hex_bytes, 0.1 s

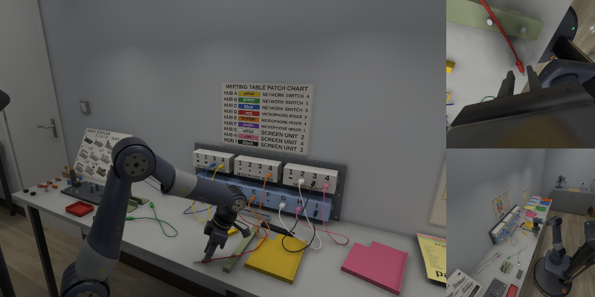R -55 602 743, -38 92 -1, 3 0 -100, 28. Base. Camera 640, 0 29 96, 100 1 0

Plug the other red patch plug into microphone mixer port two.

81980684080180D80BBDB800800800
